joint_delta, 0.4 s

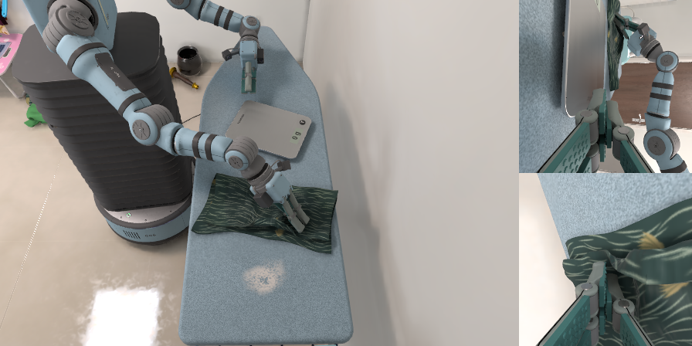R joints 45 43 46 18 -54 104, 543 -646 900, 55 -47 -69, -54 43 -72, 0. L joints 64 -21 8 72 -74 -16, 472 -200 941, -14 -97 -22, -7 -21 98, 0. Torso joints 310. Camera 379 -1061 1735, 8 56 -82, 99 -14 1

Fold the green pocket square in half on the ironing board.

R506499486503505487500 L486499528491495515500
